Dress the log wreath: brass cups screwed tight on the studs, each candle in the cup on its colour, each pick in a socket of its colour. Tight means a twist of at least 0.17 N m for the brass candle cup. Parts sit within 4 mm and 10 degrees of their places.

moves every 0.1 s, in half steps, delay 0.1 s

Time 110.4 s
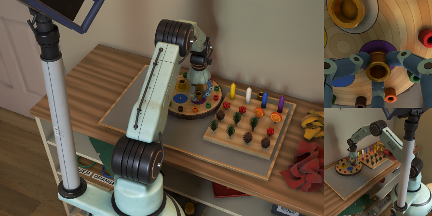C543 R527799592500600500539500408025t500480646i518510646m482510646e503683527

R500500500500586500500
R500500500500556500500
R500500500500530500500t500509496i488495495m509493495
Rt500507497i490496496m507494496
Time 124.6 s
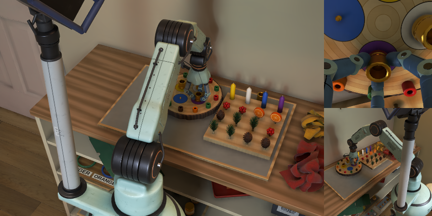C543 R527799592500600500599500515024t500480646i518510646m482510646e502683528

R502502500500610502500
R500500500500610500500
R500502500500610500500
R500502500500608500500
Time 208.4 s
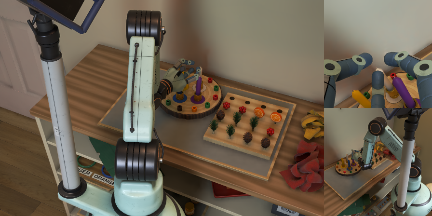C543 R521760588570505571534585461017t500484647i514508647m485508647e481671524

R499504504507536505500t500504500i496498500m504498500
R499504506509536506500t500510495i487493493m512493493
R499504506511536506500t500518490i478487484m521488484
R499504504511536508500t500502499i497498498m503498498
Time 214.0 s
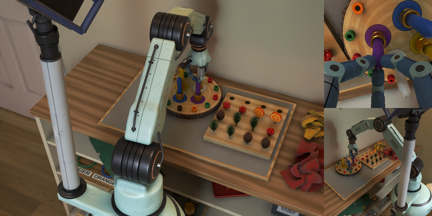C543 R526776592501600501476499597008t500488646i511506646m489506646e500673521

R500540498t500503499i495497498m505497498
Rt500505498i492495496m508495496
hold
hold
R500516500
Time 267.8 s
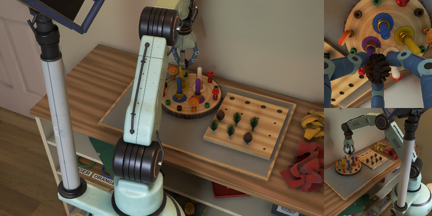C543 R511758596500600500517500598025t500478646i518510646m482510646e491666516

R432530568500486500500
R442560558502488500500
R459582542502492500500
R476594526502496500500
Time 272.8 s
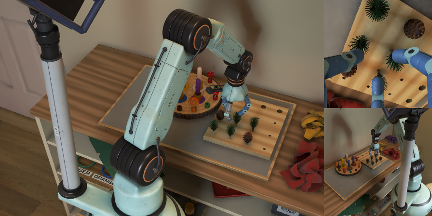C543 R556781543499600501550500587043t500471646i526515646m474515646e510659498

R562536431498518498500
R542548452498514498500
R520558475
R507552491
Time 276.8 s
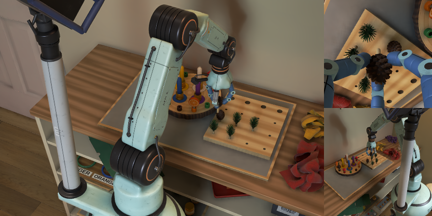C543 R541771550500600499536500593025t500481647i519511646m482510646e502654495

R417500566502476502500
R417506566500474502500
R417510566500476502500
R421524562502478502500
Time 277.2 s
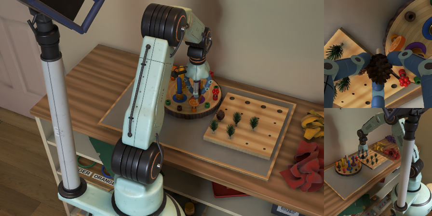C543 R521771567500600499515501599025t500481646i519511647m482511646e495655502

R430542556502480500500
R449552540502486500500
R472552522
R491538507502498500500
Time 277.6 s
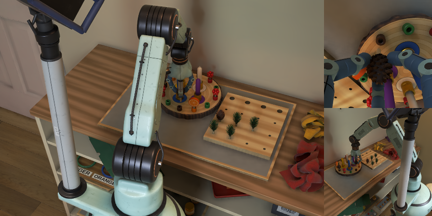C543 R507780577500600500503500600025t500481646i519511647m482511646e491661511

hold
hold
R500500500
hold
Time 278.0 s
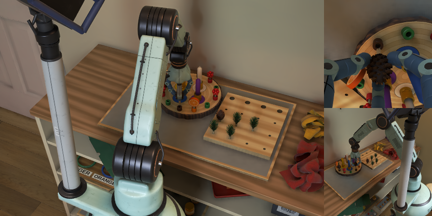C543 R507784577500600500502500600025t500481646i519511647m482511646e491663514

R500504498
R499510496500500502500
R499516496
R500518498
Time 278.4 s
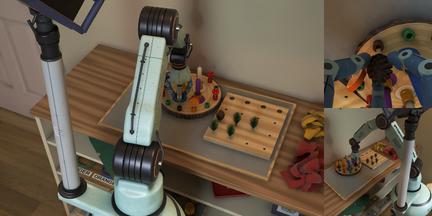C543 R507785577500600500502500600025t500481646i519511647m482511646e492664514

R500518498
R500520498
R500522498
R500522498
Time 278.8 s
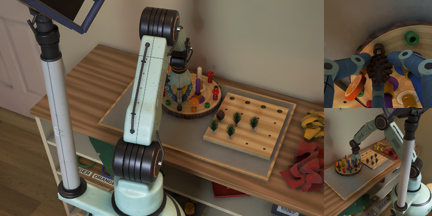C543 R507789577499600500502500600025t500481646i519511646m482511646e492665516

R500518500
hold
hold
R500506500t500505498i493495497m507496497
R500500500t500500501i499500500m501500500
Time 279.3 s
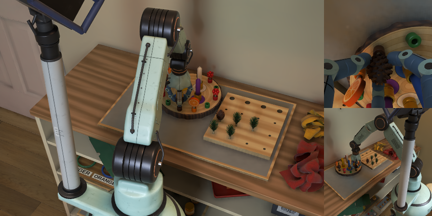C543 R507791577499600501502499600025t500482646i519511646m482511646e492667517

Rt500498500i502501500m498501500
R500496500t500496500i503502500m497502500
R500476500t500490499i507504500m492504500
R504454499i507504500
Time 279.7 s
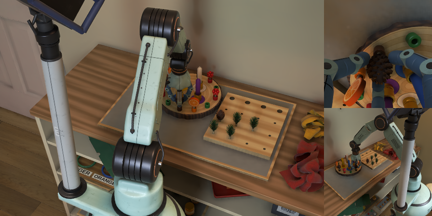C543 R507791577499600500502500600030t500479647i521513647m480512646e492666517

R522440489502496498500i503502500m496502500
R546440479504492499500
R572464469505488497500i499499500
R589494462507486495500
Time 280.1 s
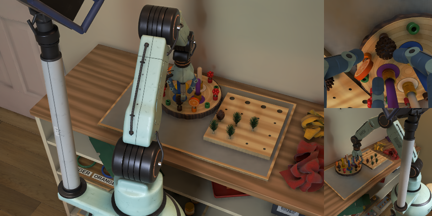C543 R510781575500600502500498600044t500470646i527516647m474515646e493660509

R595514461507482493500
R595522461507480493500
R591532460505484493500
R585540463504486490500
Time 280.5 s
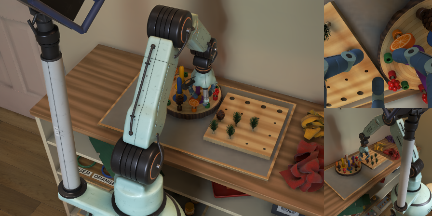C543 R532780566503600508486493599044t500470646i526515647m474515646e500659505

R559552475
R530560489501496496500
R511554496
R502542498
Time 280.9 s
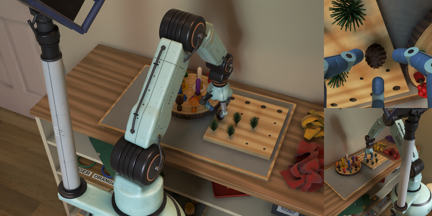C543 R545789560506599510479492597044t500470646i526515647m474515646e508664507

R500522500
R500506500
hold
hold
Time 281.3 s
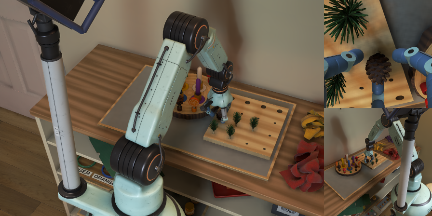C543 R545797560507599510478492597044t500470646i526515647m474515646e510667509

Rt500504500i495497500m504498500
R502500502
Rt500504500i495497500m504498500
R502500500t500504500i495497500m504497500
Rt500504500i495497500m504497500
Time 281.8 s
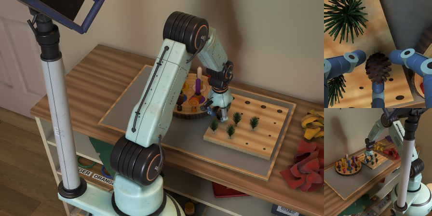C543 R546797560507599510478492597035t500474646i521512647m478513646e510667509

Rt500504500i495497500m504497500
Rt500504500i495497499m504498500
R500498500t500502499i496498498m503498499
R500480500t500506497i491495495m508495496
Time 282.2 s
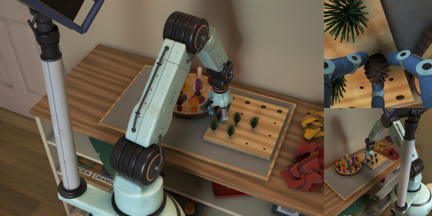C543 R546797560507599510478492597028t500477647i518510647m481511647e510667509

R499460504t500510496i487492493m513493493
R495444521500498500500t500511496i486492493m514493493
R489436545500494500500t500510496i487493493
R483436568500490500500m512492494
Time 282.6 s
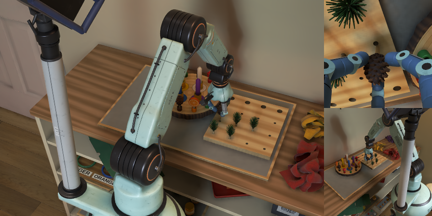C543 R545789562507599510478492597025t500478646i517509646m482511646e508664507

R481444584500486500500i490495495
R479450592500486500500t500509496i491495496m511492494
R477452594500488500500t500504499m505497498
R477454594502488500500t500496504i505504506m495503505
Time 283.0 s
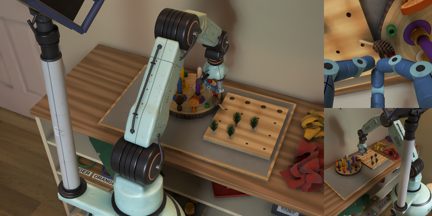C543 R542776580506599510469492595002t500487642i506503641m492504641e504665510

R477454596502488500500t500496505i505503506m496503506
R483468568502492502500t500498503i503502504m497502504
R493488529t500503501i498499501m502500501
Rt500505500i496498500m504498500
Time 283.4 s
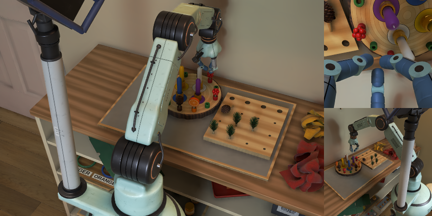C543 R537767598505599511462492592011t500485646i510505646m488506646e502671518

Rt500505500i496498500m504498500
R500500500500500500500t500505500i496498500m504498500
Rt500505500i497498500m504498500
Rt500505500m505497500
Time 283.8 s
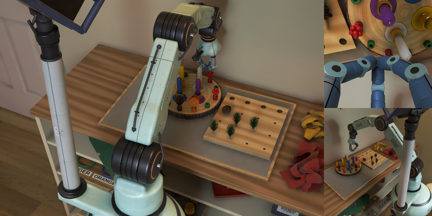C543 R537767599504599512462491592002t500490647i506504647m492505647e502671518

Rt500502499i496498498m503498498
Rt500505497i493496496m506496496
Rm506496496
Rt500505498
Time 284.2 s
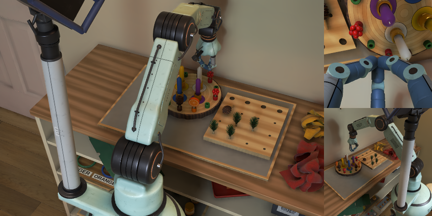C543 R537767599504599511462491592000t500492647i506503647m493504647e502671518

hold
R503502492t500504498i495497497m505498497
R512504474498504500500t500495499i503502499m497502499
R526508453498508502500t500483500i515508500m486508500
R537512431496512501500t500481500i520511500m481511500
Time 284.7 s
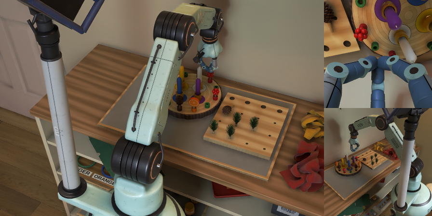C543 R539768595504599510463492593002t500490646i507504647m492505646e503670517

R546516416496516501500t500483500i517510500
R547520410493516503500
R547522410491516505500
R549526411491518505500
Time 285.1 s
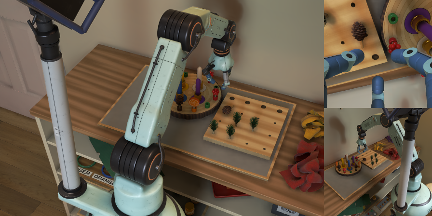C543 R548771577503600506474495596043t500470646i525514647m475514647e506665510

R548532414493518503500
R546538416493518503500
R538546427493516503500
R526556450495510503500
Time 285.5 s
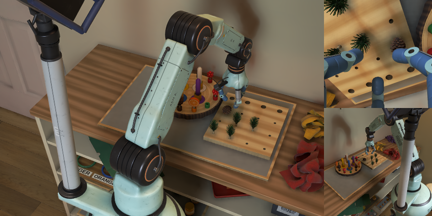C543 R558779558501600502488498599044t500470646i526515647m474515647e512664504

R514558474498506502500
R505548493
R500536498
R500518500
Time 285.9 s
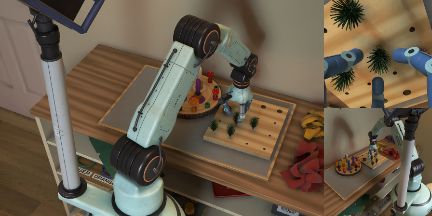C543 R561790553499600500492500600044t500470646i526515647m474515647e517668506

hold
hold
R498498502t500503500i497498500m503498500
R496498501t500505500i496498500m505497500
R496500501i496498500
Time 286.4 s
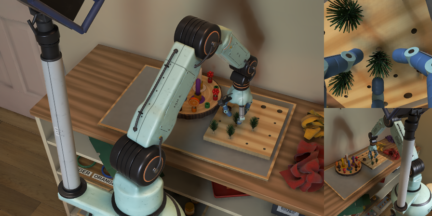C543 R561792553500600500492500600044t500470646i526515647m474515647e518669506

Rt500505500i496498500m505497500
Rt500505500i496497500m505497500
Ri496497500m505497500
Rt500501500i498498499m503499499
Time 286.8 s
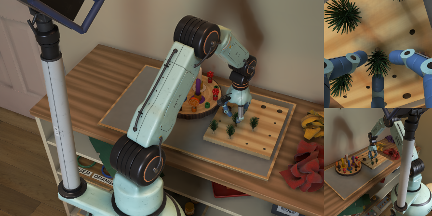C543 R560792553500600500492500600033t500476647i522513647m479512647e518669506

R500496500t500505497i493496496m507496496
R500480500t500509496i488494494m512493494
R500460500t500510496i487494494m512493494
R493438503500498500500
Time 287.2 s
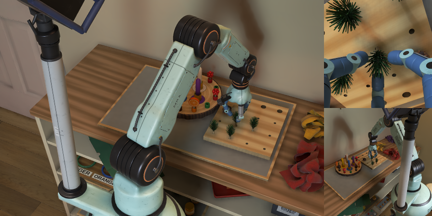C543 R560790553500600500492500600027t500478646i519511645m482510646e517668506

R482422509500496500500t500507497i490494496
R460422520500490500500
R438430533500486500500
R421448540498482500500
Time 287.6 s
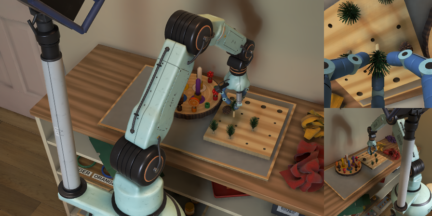C543 R556774555500600500488500599026t500479646i519510645m483510646e510661501

R412462545498478500500
R410474546500476500500
R408482546500478502500
R405484548500478502500
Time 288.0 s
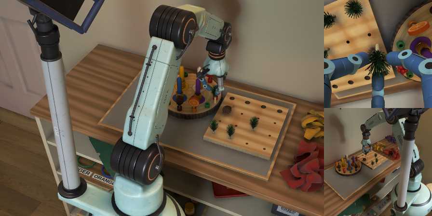C543 R537765565501600500472501596026t500479645i519510646m483510646e500656501

R405484548502476502500
R405486548502476502500
R407492548500476500500
R410508546500478500500
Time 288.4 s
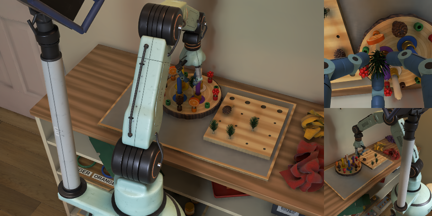C543 R517762575500600500456500590025t500479645i519510646m483510646e492656504

R414526545500480502500
R430552535500484502500
R452570525502488500500
R475566514
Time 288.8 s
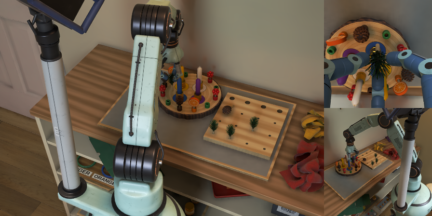C543 R500765584501600499444501583025t500479645i519510646m483510646e486660511

R491552505
R498528500500500502500
R500508498
hold
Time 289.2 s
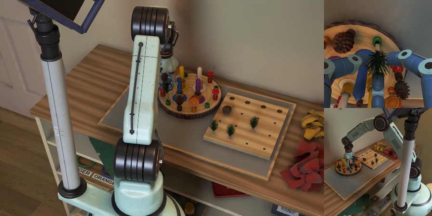C543 R495778586500600500441500580025t500479645i519510646m483510646e486665517

hold
R502506502
R502514502
R502518502
